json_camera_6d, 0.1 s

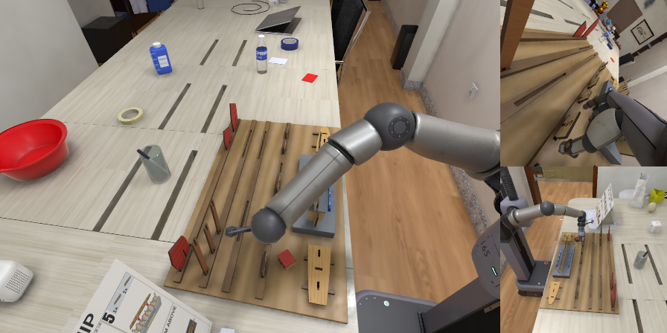R 52 166 723, 5 68 73, 20 -72 66, 46, tips 13 -1 104, 12 79 106, 5 37 62, -9 34 55. Base. Camera 711, -5 -69 -73
{"arm": {"position": [0.052, 0.166, 0.723], "rotation": [-0.979, -0.109, 0.175, 0.198, -0.723, 0.662], "gripper": 0.046, "thumb": [0.013, -0.001, 0.104], "index": [0.012, 0.079, 0.106], "middle": [0.005, 0.037, 0.062], "ring": [-0.009, 0.034, 0.055]}, "base": [0.000, 0.000, 0.000]}

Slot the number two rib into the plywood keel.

{"arm": {"position": [0.052, 0.168, 0.726], "rotation": [-0.979, -0.109, 0.173, 0.198, -0.723, 0.662], "gripper": 0.044, "thumb": [0.013, 0.004, 0.104], "index": [0.013, 0.076, 0.106], "middle": [0.005, 0.037, 0.062], "ring": [-0.009, 0.034, 0.055]}, "base": [0.000, 0.000, 0.000]}
